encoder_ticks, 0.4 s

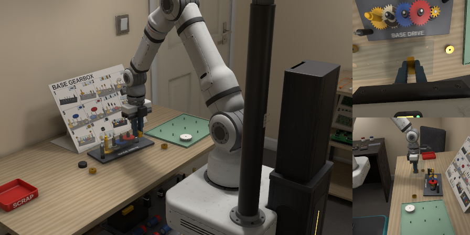R joints 11 31 114 0 36 -2, 532 -95 873, 0 0 -100, -15 -99 0, 15. Torso joints 480. Base. Camera -466 941 1511, 57 -73 -37, -79 -61 0
2177,2396,3343,2043,2456,2021,15,480,0,0,2048

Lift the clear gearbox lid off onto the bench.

2111,2377,3499,2050,2321,2081,0,480,0,0,2048
